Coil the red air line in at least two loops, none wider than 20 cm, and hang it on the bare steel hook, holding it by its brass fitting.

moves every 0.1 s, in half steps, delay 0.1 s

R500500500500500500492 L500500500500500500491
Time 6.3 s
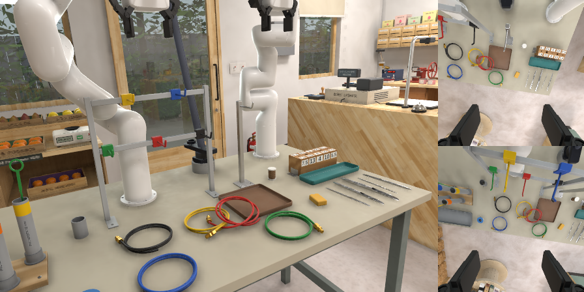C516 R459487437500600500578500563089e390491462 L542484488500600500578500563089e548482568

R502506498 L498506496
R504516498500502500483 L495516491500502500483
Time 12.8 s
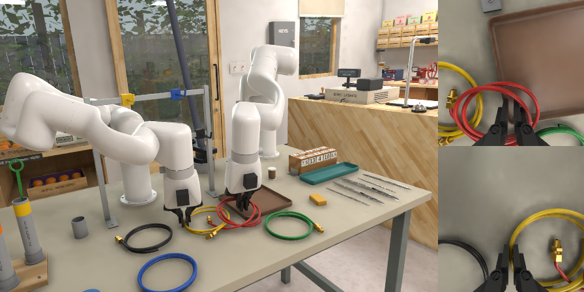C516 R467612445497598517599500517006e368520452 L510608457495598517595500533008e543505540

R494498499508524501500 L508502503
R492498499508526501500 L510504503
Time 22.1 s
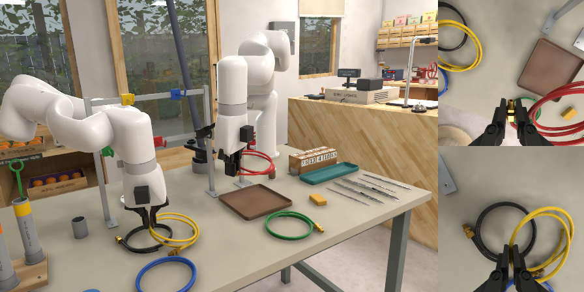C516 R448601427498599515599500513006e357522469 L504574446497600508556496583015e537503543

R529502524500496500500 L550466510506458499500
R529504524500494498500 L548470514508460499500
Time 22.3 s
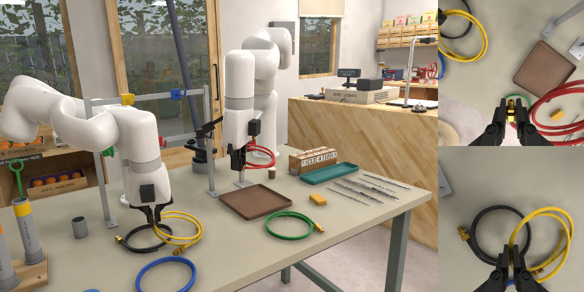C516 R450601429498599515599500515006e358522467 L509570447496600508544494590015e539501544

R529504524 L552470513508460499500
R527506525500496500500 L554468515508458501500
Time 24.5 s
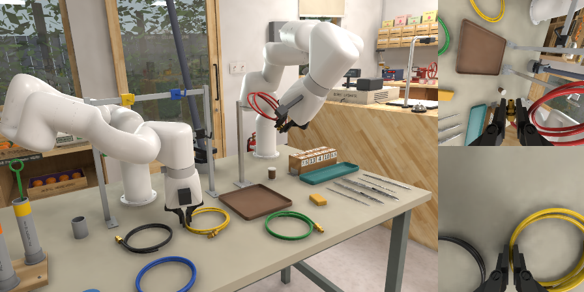C516 R468612446497599514597499523006e368521452 L542553476455573551445432549015e558500545

R500500500500500502500 L458528564523500521500
L458530562525500521500
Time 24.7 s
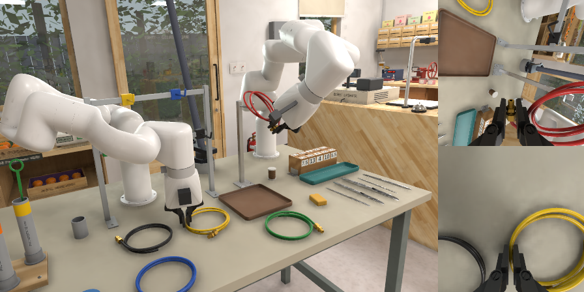C516 R468612445497599514597499523006e368521452 L538555482451566556449425543015e557498547

L459534558527500523500
L459538554527500525500
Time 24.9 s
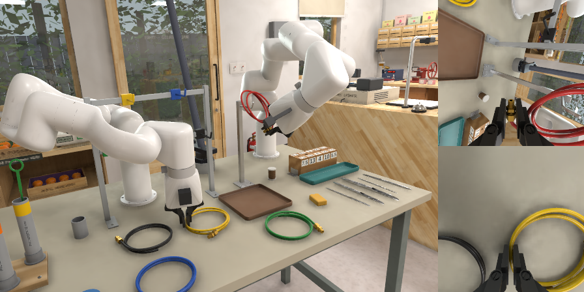C516 R468612445497599514597500523006e369521451 L534558488446558561455419537015e557496549

L462540549527500525500
L467542543525500523500
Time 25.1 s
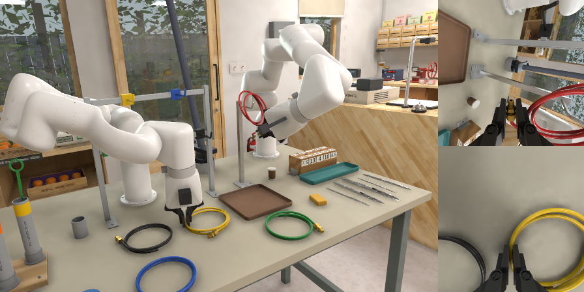C516 R468612445496599514597500523006e369521451 L530562494442548566462412529015e557497548

L472542536523498519500
L478540529520498518500
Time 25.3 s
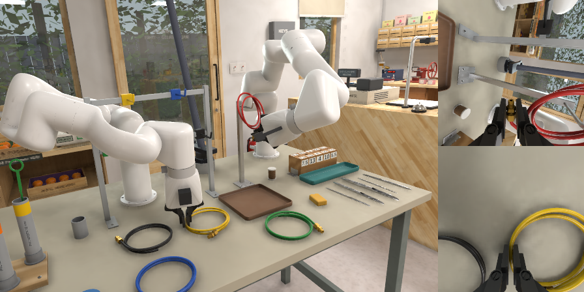C516 R468612445496599514597500523006e369521451 L526566498439537570469407521015e558499546

L479538525518500516500
L481536523514500512500
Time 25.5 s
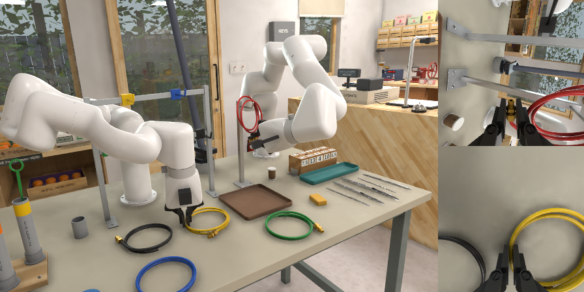C516 R468612445496599514597500523006e369521451 L524570501436528572474405515015e558501545

L482528520509500509500
L488522516507500505500
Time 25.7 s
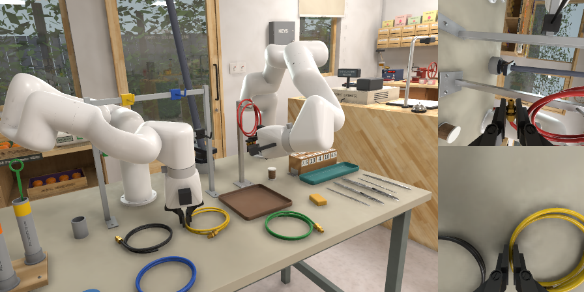C516 R468612445496599514597500523006e369521451 L522573504436521574479403509015e559504542

L491516511
L493510509
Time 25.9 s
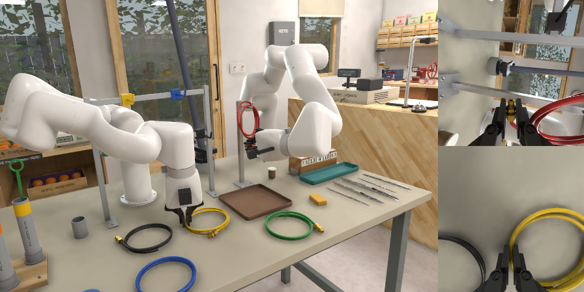C516 R468612445496599514597500523006e369521451 L521575505435518574481402507015e559504542

hold
hold
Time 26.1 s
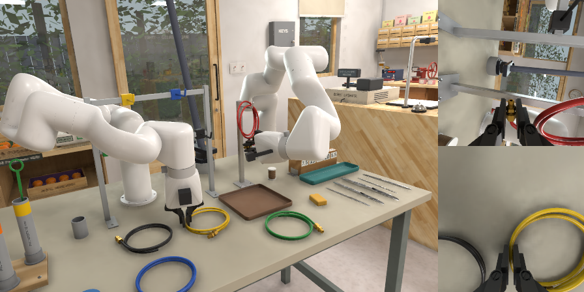C516 R468612445496599514597500523006e369521451 L520577506435517574481402506015e559505541

hold
R500500500500500500518 L502506500500500500513
L502508500
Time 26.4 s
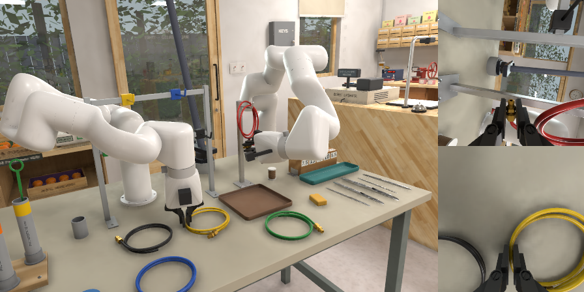C516 R468612445496599514597500523006e369521451 L520577506435517574481402507015e559504542

L500508500
L500502498
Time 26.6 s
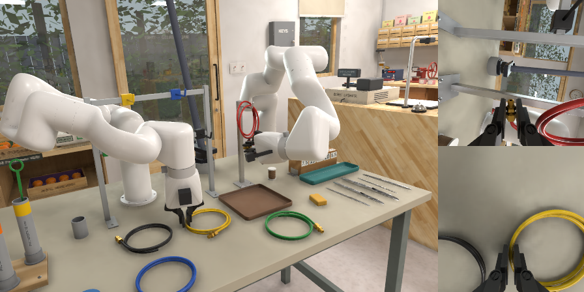C516 R468612445496599514597500523009e369521451 L520578506435517574481402506018e559505541

R500494498 L507498493498500498500
R502488498 L516496484496500497500
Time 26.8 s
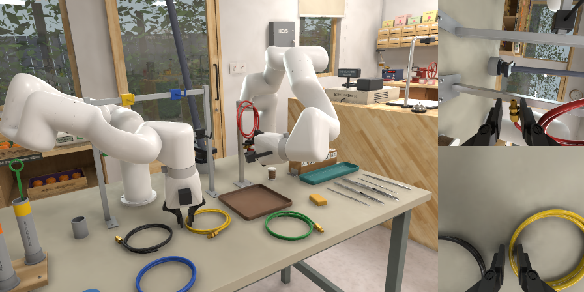C516 R468612445496599514597500523023e369521451 L520578506435517574481402506028e559505541

R501476496 L530490466491498493500
R501464494e493500507 L542484452486500488500
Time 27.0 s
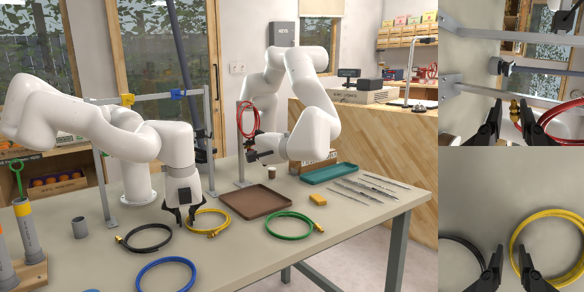C516 R468611445497599514597500523024e369520452 L521578505435519574480402508028e559505541

R502450484e493500509 L551478441480500482500
R505440477 L554474436475500479500
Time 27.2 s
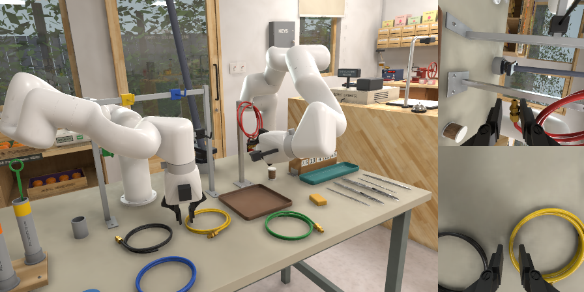C516 R468608445496599514597500523024e368520452 L525576501436524573477403512028e560506541

R508432469 L555470438473500475500
R510430464 L551466443470500474500
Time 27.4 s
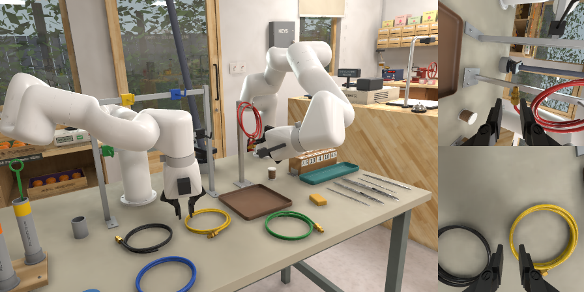C516 R468602443497599514597500523024e367520453 L530574495438534570470406519028e560506541

R511428458 L542464452473500475500
R511430458e515488490 L533468461475500479500e485482512
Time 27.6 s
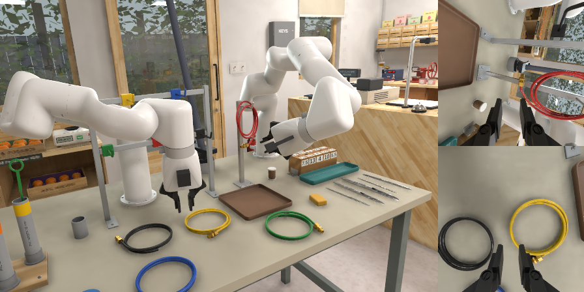C516 R469595439497599514597500523024e368518454 L535571489441546567462412528028e560505542

R509434462e513490490 L523478473482500484500
R506442469 L514484482487502490500
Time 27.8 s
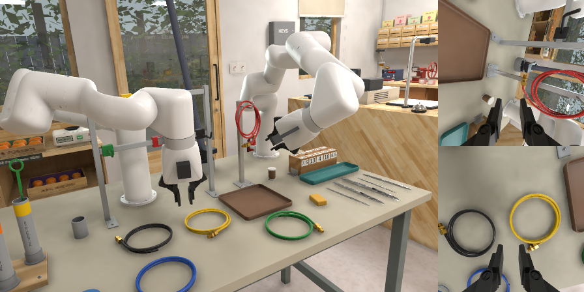C516 R470589435497599514597500523024e369517453 L539568485445556562456417535028e560503543

R505456479 L509494493
R502472488 L504498498
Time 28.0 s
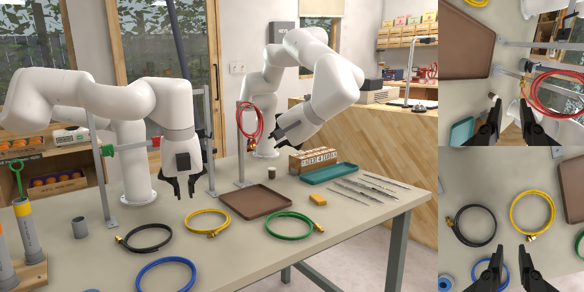C516 R471583432497599514597500523024e370516452 L540566483447561559453421539028e558502544

R501488496
R500496498
